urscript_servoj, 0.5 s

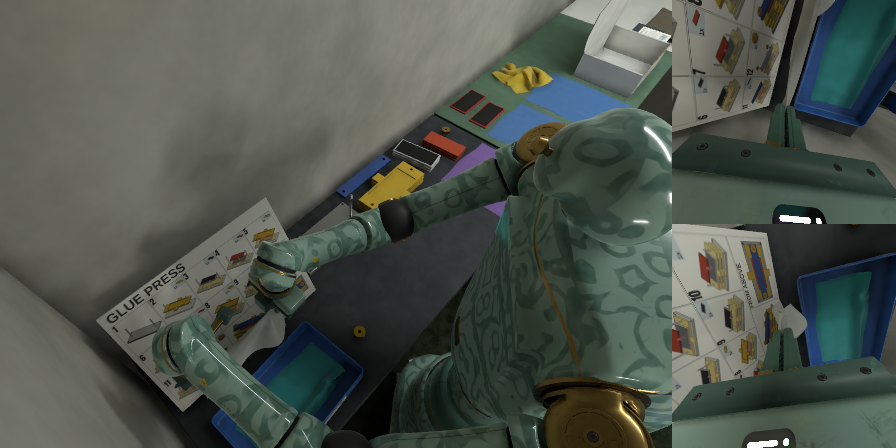R joints 60 -10 -45 68 147 143 109, 529 19 187, 14 -8 -99, -86 48 -16, 2. L joints 65 14 -39 60 85 -121 -52, 620 182 185, 12 -8 -99, -87 48 -14, 2. Torso joints 382. Base. Camera 328 375 992, 12 -59 -80, -98 -20 0
servoj([1.0419, -0.1792, -0.7807, 1.1797, 2.5580, 2.5041, 1.9008]) # right
rq_move(249) # right
servoj([1.1428, 0.2448, -0.6766, 1.0436, 1.4754, -2.1177, -0.9104]) # left
rq_move(250) # left
set_torso([0.382])
set_base([0.000, 0.000, 0.0000])

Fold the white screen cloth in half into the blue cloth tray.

servoj([0.9897, -0.1926, -0.7568, 1.1247, 2.5136, 2.2915, 1.9782]) # right
rq_move(244) # right
servoj([1.1118, 0.2197, -0.6770, 0.9768, 1.2933, -1.8151, -1.1028]) # left
rq_move(255) # left
